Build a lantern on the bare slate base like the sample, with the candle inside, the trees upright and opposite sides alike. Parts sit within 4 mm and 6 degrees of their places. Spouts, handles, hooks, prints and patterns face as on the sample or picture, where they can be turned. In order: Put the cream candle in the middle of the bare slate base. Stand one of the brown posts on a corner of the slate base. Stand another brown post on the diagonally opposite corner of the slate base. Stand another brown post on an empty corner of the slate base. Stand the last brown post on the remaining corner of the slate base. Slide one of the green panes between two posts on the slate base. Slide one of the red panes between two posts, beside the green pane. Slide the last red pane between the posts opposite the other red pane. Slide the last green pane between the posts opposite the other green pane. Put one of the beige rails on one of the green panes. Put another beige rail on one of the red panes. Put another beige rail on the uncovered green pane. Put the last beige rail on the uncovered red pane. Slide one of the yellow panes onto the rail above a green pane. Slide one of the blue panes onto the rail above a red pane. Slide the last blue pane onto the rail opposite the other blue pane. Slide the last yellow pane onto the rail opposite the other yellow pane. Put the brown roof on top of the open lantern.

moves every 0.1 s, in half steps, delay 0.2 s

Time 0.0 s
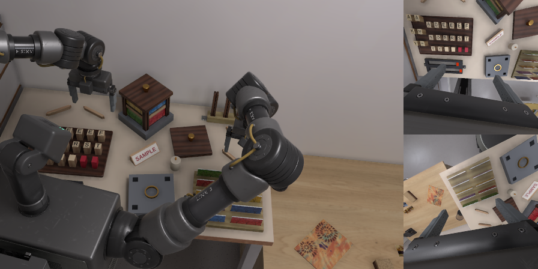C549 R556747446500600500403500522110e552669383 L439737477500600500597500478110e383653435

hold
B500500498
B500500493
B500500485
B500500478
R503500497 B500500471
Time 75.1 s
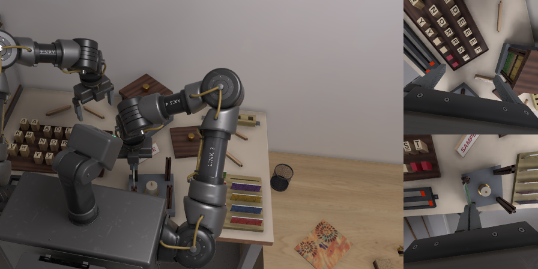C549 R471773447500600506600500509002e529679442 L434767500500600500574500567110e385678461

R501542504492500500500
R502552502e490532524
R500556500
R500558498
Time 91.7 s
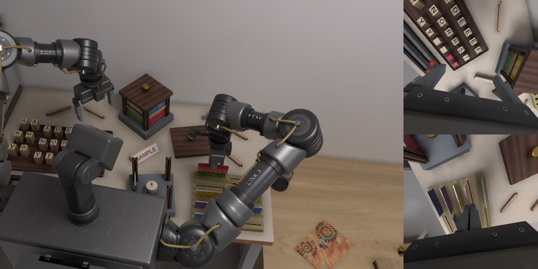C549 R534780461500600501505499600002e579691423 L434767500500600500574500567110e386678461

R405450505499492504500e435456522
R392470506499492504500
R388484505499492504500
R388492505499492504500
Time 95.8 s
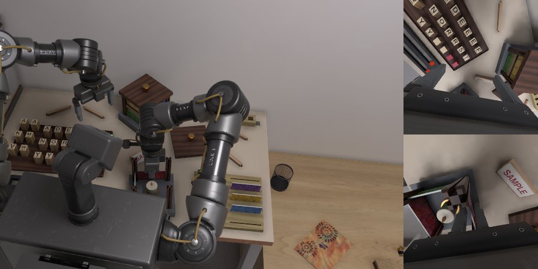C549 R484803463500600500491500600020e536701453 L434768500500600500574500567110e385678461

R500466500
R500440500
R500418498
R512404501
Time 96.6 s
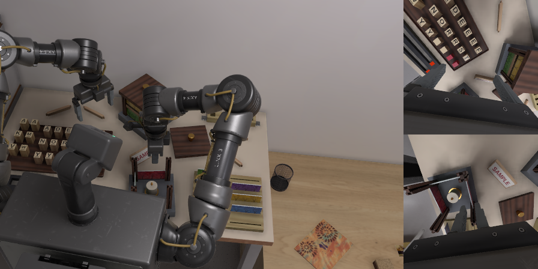C549 R490777464500600500492500600020e544684441 L434768499500600500574500567110e386678461

R611522519500508500500
R608536521500508500500
R607540518500508500500e569532477
R605544518500508498500e565532478
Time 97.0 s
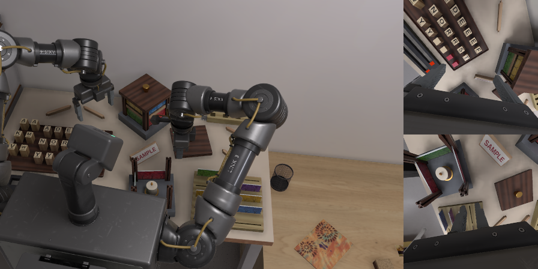C549 R512779468500600500498500600020e561688435 L434768500500600500574500567110e385678461

R601548515500508498500e558536480
R587558514500508500500e550544489
R563570510e535548500
R539568509e523550509
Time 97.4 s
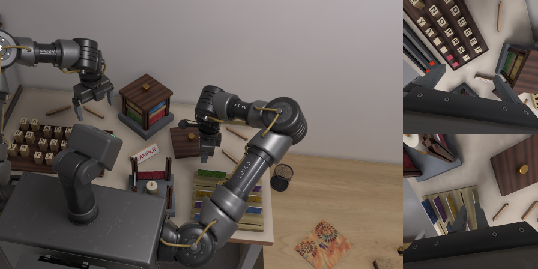C549 R532790471500600500504500600020e573696431 L434767499500600500574500567110e385677461

R518556504500502498500e518552512
R504536501e514544509
R500516498e507522504
R500504500
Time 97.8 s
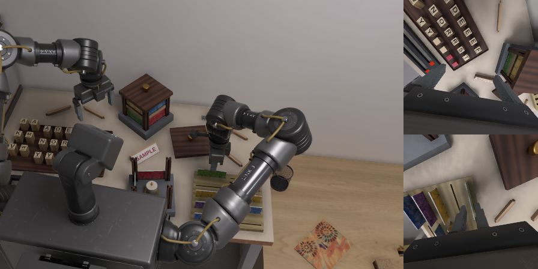C549 R537801472500600500506500600020e577706433 L434768500500600500574500567110e385678461

hold
hold
hold
hold
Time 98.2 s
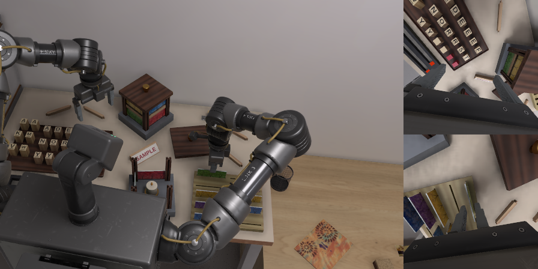C549 R538802472500600500506500600020e577707434 L434767500500600500574500567110e386677461

R500514498
R500530498
R500538500
R500532502
R498520500
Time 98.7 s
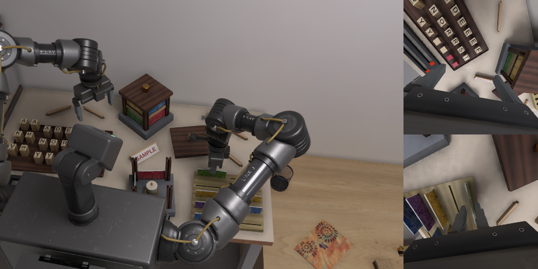C549 R538806472500600500506500600020e578710435 L434767499500600500574500567110e386678461

hold
hold
R500498500500500500480
hold
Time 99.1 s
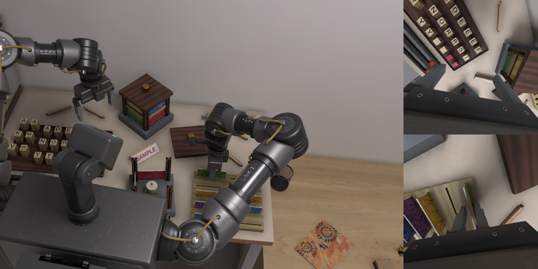C549 R537809472500600500506500600020e577711436 L434768500500600500574500567110e386677461

R500500500
hold
hold
hold
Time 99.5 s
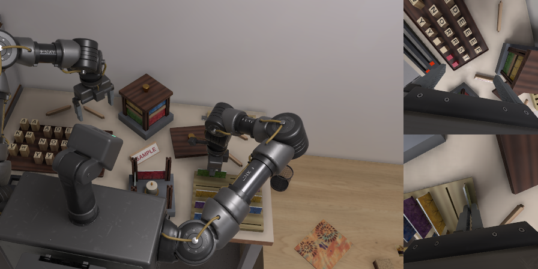C549 R537809472500600500506500600002e577711436 L434768500500600500574500567110e385678461

R500496500
R500480500
R498458500
R493432496502506500500
R486416491502514500500
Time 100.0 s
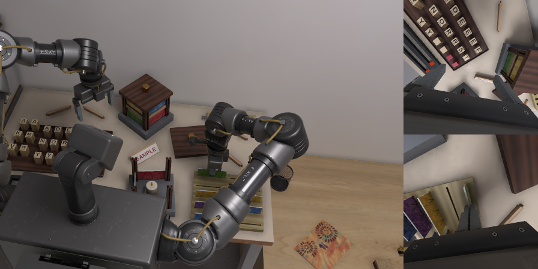C549 R537807472500600500506500600002e578709435 L434768500500600500574500567110e385678461

R477420484500524500500e490446481
R469434483500532500500
R465452482500538500500
R464464479500538500500
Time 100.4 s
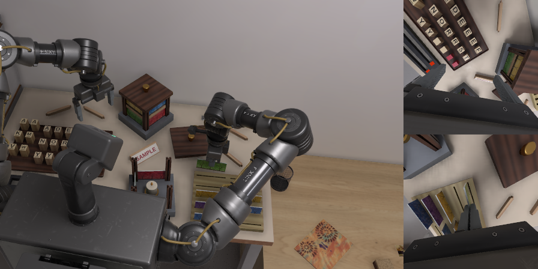C549 R534791470500600501518499598002e576699431 L434767499500600500574500567110e386677461

R464470477502538500500
R464472479502538502500
R464474479502540502500
R464474479502540502500
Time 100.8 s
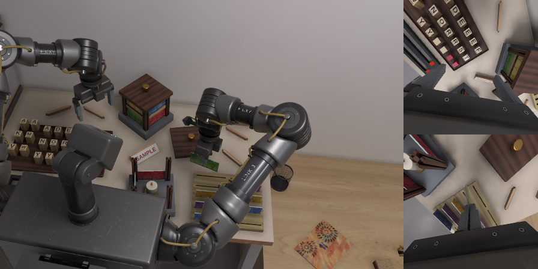C549 R527784466500600502544498590002e574695430 L434768500500600500574500567110e386677461

R464472479502538500500
R464472479500538500500e478472499
R464472477500538502500
R464472477502538502500
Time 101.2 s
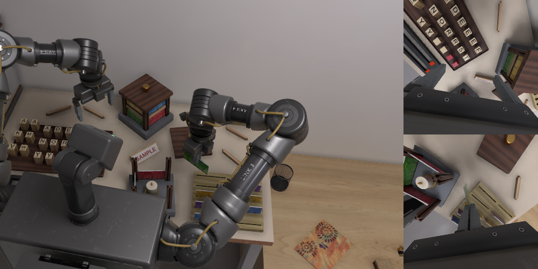C549 R519778461500600503567497574002e570690430 L434768500500600500574500567110e386678461

R464474479502538502500
R464474479502540502500
R464474479502540502500
R464472479502538502500
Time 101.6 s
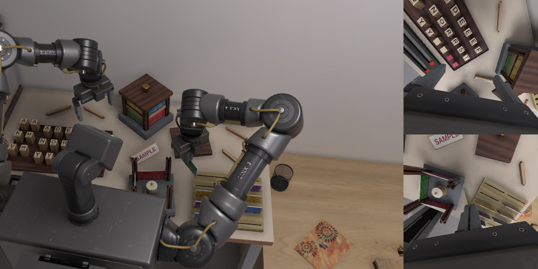C549 R512772457500600504585498553002e566686430 L434767500500600500574500567110e386678461

R464474479500538502500
R466478480500536502500e474474496
R469488483502532502500
R474500486502528502500
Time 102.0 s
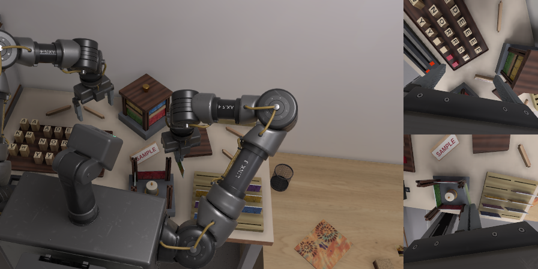C549 R504767453500600505596499528002e561681430 L434767500500600500574500567110e386678461

R482518490500520502500
R489530493500512502500
R497524497
hold
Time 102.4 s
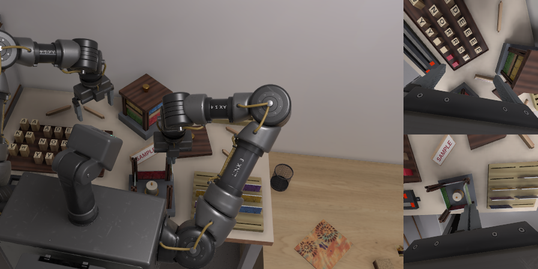C549 R500768450499600506599500510002e558681432 L434767499500600500574500567110e386678461

hold
hold
hold
hold
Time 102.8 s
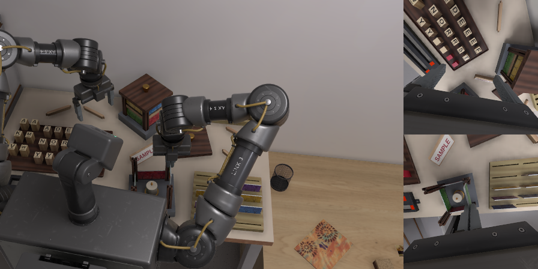C549 R499770450499600506600500509002e558682433 L434767500500600500574500567110e386678461

R500506500500502498500
R500512500
R498514498
R499512496
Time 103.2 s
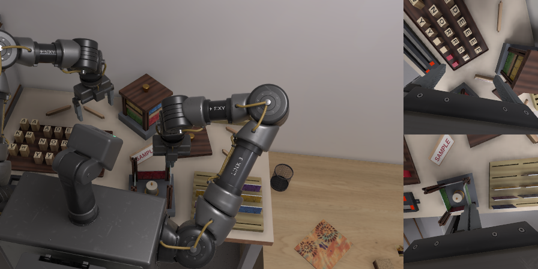C549 R499771450500600506600500508002e557682433 L434768500500600500574500567110e386678461

R500514498496500501500
R502520502492500500500
R501532504492500500500
R499542504492500498500
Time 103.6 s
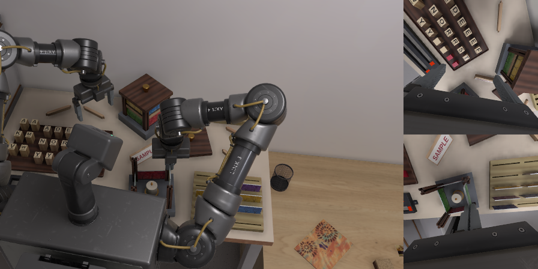C549 R499774449500600504600500508002e557685436 L434767499500600500574500567110e385678461

R498552502
R500556500
R500560498e494536525
R500560498
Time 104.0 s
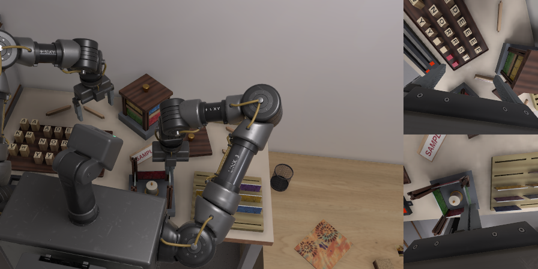C549 R499784450501600500600499508002e555692442 L434768500500600500574500567110e386678461

R500562500
R500562500
R500550500
R500532500
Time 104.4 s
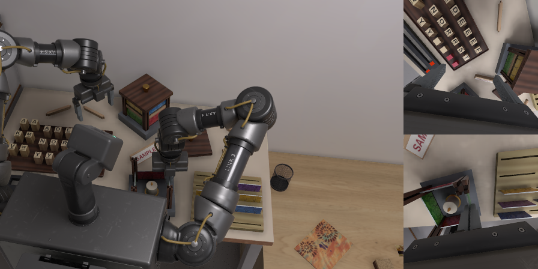C549 R499796450501600500600499508002e554701447 L434767500500600500574500567110e386678461

R500514498
R500504498
R500502498500498500500
R500502500
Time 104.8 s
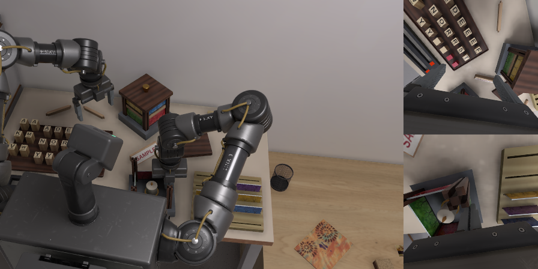C549 R499802450501600500600499508002e553705449 L434767500500600500574500567110e386678461

hold
hold
R500502500500500500518
hold
hold
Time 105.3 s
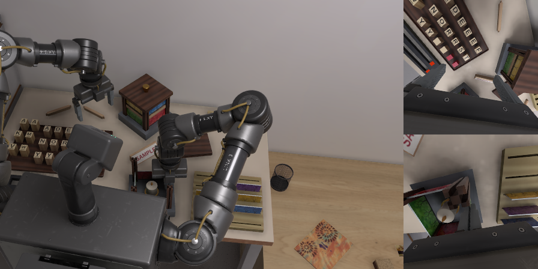C549 R499802450500600500600500509002e553705449 L434767499500600500574500567110e386678461

hold
R500488500
R502470500
R507448504500498500500
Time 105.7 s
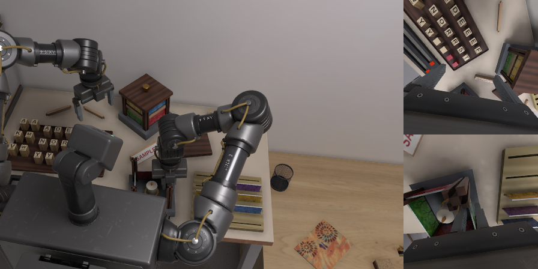C549 R499802450500600500600500509020e553705449 L434768500500600500574500567110e386678461

R516430512500494500500e523446464
R535432526500488500508e537450455
R558448544500482500500e549470456
R573478556500476500500e555498465
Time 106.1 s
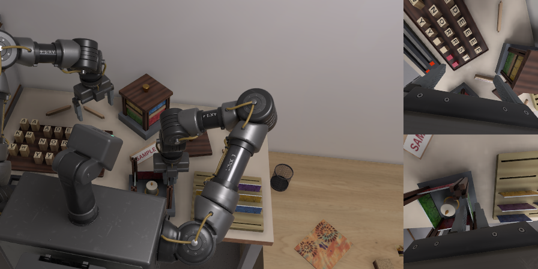C549 R502791452500600500599500512020e558695442 L434767500500600500574500567110e386678461

R582504564500472500500e550516477
R582526564500472500500e542528485
R580534563500472500500
R578536561500472500500
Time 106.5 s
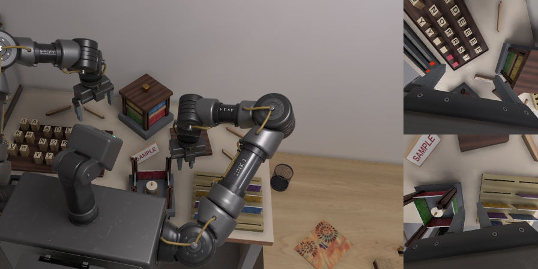C549 R517788463500600500596500529028e568697436 L434767500500600500574500567110e385678461

R580536561500472498500
R580536561502474498500
R580538561502474498500
R580538561502472500500
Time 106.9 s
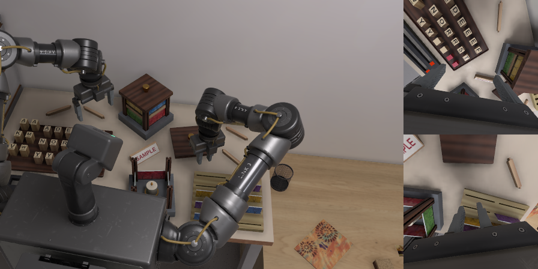C549 R533795476500600499588500547028e574704436 L434767500500600500574500567110e385678461

R578536563502472500500
R574534560502474498500
R566534554500476498500e491536521
R548534540500482498500
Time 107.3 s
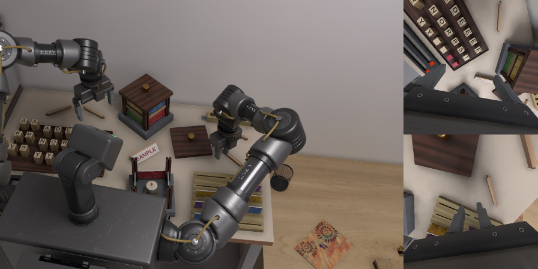C549 R549802489499600500578501563028e574710438 L434767500500600500574500567110e385678461

R530536523500490498500
R512528511
R502514502502498500500e503516503
Re506512499
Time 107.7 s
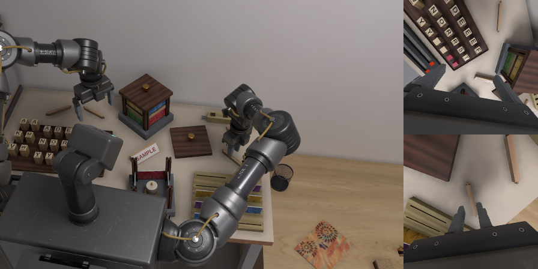C549 R559810496500600499570500571028e573716441 L434768500500600500574500567110e385678461

hold
hold
hold
hold
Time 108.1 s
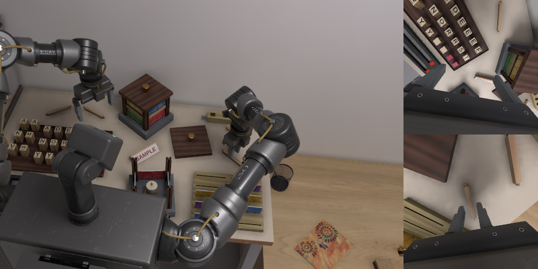C549 R559811496500600500570500571028e574718441 L434768500500600500574500567110e386677461

hold
R498498500
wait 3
R500516500
R500532500
R500538498
